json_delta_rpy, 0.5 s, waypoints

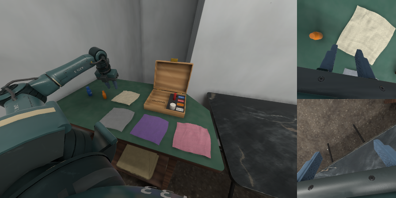R 378 -401 181, 0 0 -100, 0 100 0, 110. L 363 597 109, 25 17 -95, 56 -83 -1, 38. Base. Head 41 35. Camera 95 58 410, 61 54 -58, 66 -75 0

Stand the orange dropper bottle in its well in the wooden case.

{"right": {"position": {"x": 0.2, "y": -0.2, "z": 0.2}}, "left": {"position": {"x": -47.8, "y": 69.0, "z": -18.3}, "rotation": {"roll": 0.2, "pitch": 0.2, "yaw": 3.2}}, "base": {"forward": 0.1, "left": -0.1, "turn_left": 0.0}}
